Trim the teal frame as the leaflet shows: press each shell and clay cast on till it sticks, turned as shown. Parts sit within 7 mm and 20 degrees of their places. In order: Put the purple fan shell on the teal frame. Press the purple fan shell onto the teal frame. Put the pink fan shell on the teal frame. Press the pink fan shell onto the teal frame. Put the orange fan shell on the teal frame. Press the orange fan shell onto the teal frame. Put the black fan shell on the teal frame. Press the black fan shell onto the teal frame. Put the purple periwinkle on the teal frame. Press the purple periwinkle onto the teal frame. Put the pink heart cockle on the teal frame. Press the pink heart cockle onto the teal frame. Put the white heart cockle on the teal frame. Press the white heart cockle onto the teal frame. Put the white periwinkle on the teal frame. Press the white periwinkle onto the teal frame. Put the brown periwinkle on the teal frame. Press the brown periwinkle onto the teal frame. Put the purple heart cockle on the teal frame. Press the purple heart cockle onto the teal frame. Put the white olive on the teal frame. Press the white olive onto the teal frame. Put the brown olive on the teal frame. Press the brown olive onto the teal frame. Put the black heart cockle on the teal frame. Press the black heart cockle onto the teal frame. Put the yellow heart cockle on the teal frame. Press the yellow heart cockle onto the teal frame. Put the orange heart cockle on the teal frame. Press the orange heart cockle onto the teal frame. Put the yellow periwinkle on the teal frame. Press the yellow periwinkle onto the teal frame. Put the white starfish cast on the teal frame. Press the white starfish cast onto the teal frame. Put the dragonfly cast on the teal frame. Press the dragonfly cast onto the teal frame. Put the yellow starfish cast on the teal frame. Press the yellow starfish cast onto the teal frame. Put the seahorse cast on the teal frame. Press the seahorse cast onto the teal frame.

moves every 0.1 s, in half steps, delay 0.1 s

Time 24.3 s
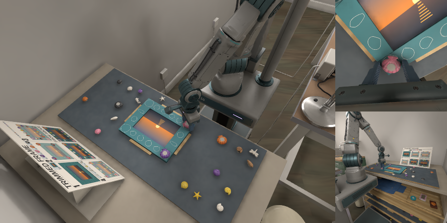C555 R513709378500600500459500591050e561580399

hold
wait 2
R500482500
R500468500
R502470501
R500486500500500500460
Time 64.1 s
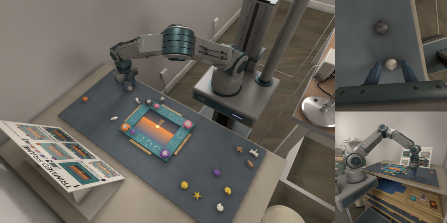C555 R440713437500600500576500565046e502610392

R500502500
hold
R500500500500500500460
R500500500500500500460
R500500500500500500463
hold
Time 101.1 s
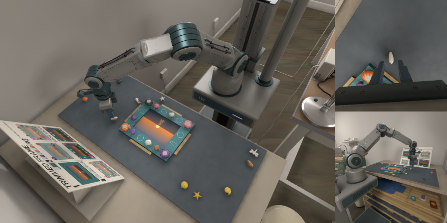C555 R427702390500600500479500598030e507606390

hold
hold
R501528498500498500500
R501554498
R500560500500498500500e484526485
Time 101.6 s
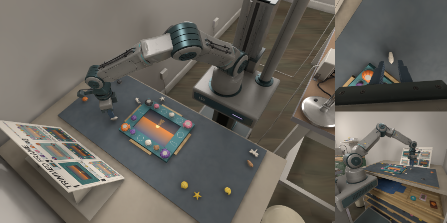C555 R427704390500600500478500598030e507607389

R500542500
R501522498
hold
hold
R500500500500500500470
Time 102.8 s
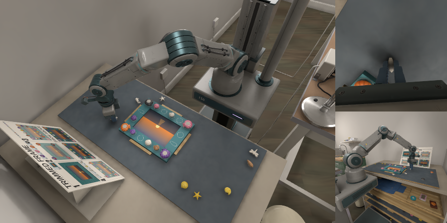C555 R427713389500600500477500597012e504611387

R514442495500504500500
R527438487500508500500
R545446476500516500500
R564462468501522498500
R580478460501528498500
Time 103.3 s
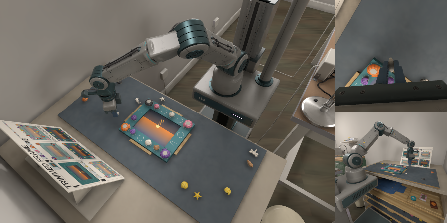C555 R434700386500600500485500599012e512603388

R589488454501530498500e577468477
R595494453500532500500e578470478
R596498452500532500500e578474483
R595500453500532500500e576476489
R595500453500532497500e574480490
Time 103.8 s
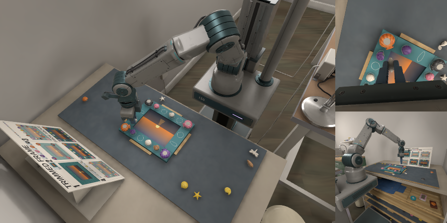C555 R457697375499600500512500599012e531595384

R594500450500534497500
R594500450500534497500
R593502452500532500500
R592500454500532500500
R589500457501530498500
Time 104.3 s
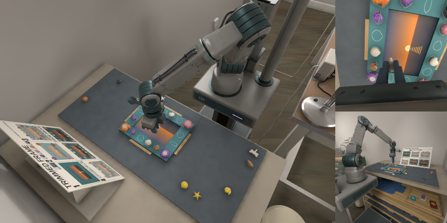C555 R481697363500600500540500592012e550590383

R580500460501526498500
R561500468500522500500
R544500478498516499500e536500499
R524500488e520502497
Re507502498
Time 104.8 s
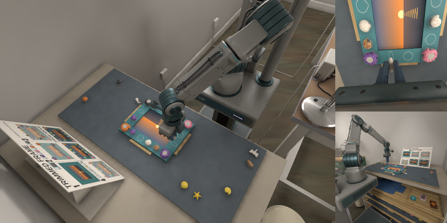C555 R497697355500600500557500582012e563588383

hold
hold
hold
R497524500500500500509
R494548501
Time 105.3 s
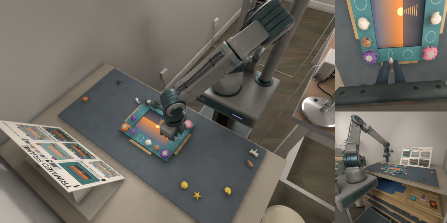C555 R497697354500600500557500582012e564589383

R494558501
R496546502500500500509
R499532502
R500522500
hold
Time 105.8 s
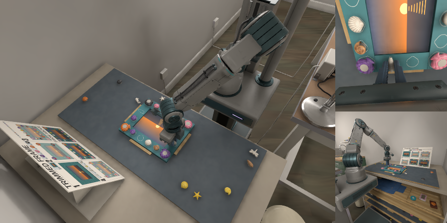C555 R496709355500600500557500582014e560593377

R500506500500500500510
R500506500500500500508
hold
hold
hold
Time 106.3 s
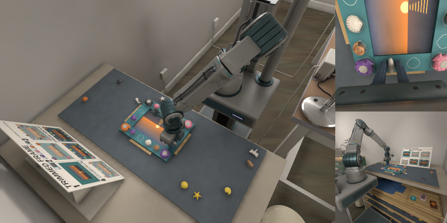C555 R496710355500600500557500582022e560594376

hold
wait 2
R499480502
R499462502
R500466500
R500484500500500500479
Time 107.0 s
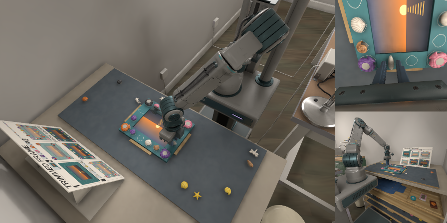C555 R496705355500600500557500582022e561592378

R501498498
R500504500
R500508500
R500510500
R500510500
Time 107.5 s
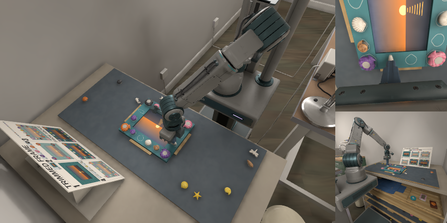C555 R496705355500600500557500582000e561592379

R500510500
R500508500
hold
hold
R500488500
R502470501502498501500
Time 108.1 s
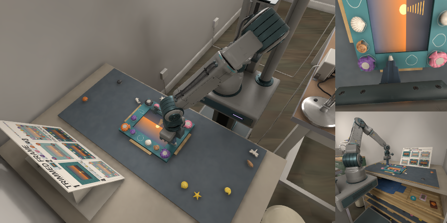C555 R496706355500600500557500582000e561592378

R512460497500494500500
R529466491500488500540
R549476484500480500540
R571484478500474500540e542480531
R589490474500468500517
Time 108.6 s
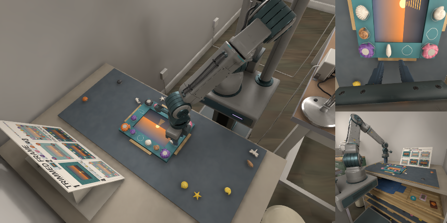C555 R504698353500600500548500588043e565588385

R599494471500464500500
R603498469500460500500
R603498469500460500500
R604500468500460500500
R604500468500462500500
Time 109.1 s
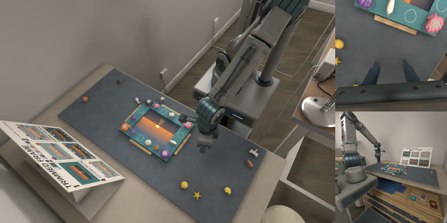C555 R529697345500600500517500598051e575583394

R604500468501460498500e534498518
R603500469501460498500e535502513
R603500469500460500500
R603500469500462500500
R597504470500464500500
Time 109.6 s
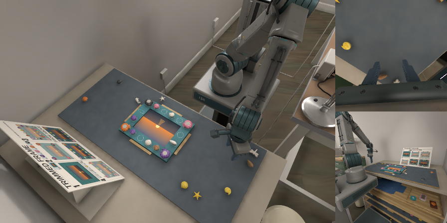C555 R555697337499600500482500598051e584583399

R587510473498468499500
R567518480498474499500
R548524486500482497500
R526520492501490498500
hold
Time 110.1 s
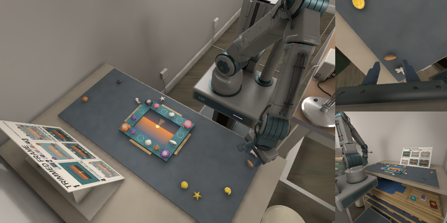C555 R573701332500600500460500592051e590585398

hold
hold
hold
R498530499500508500500
R497556498500516500500
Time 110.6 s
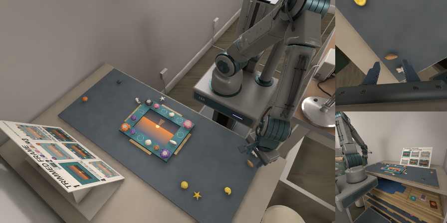C555 R574702332500600500460500592051e590585397

R497560498500516500500
R498542499
R499522502
hold
hold
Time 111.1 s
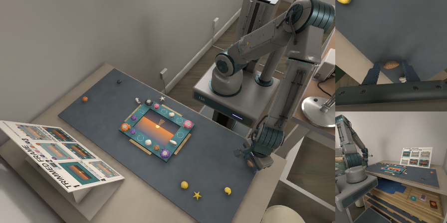C555 R573713332500600500468500595051e593590389

hold
R499500502500500500460
R500500500500500500460
R500500500500500500461
hold
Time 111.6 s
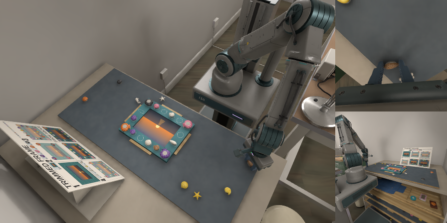C555 R573713332500600500468500595034e593590389

hold
hold
R499480502
R496460502e500484527
R487442508500498500500
R472440517500496500500
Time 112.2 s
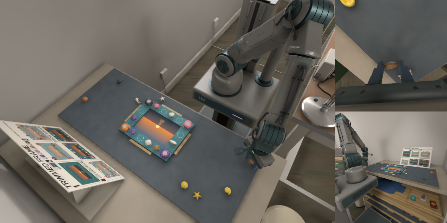C555 R573708332500600500468500595034e592589392

R451446529500492500500
R432460541500490500500
R416476550502488501500
R407488555502486501500
R401496559500484500500
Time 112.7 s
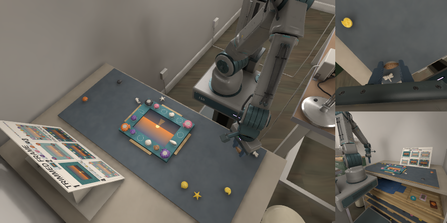C555 R560698340500600500461500592034e582581402

R400498560500484500500
R399500559500484503500e459490515
R399500559500484503500e466492509
R401500559500484500500
R400500560500486500500
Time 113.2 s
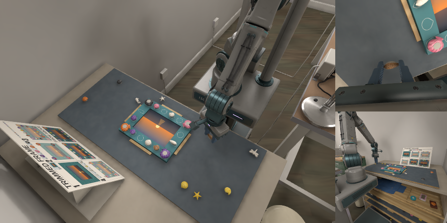C555 R532697356500600500447500585034e570577407

R400500558502486501500
R400500558500484503500
R400500558500484503500
R399500559500484503500
R399500559502484501500
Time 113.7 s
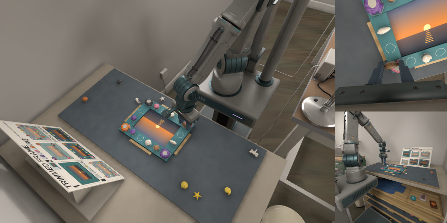C555 R506697371500600500436500577034e560577407

R401500559500484500500
R401500559500484500500
R400500558500484503500e449518475
R399500559502484501500e443522475
R401498559502486501500e437524481
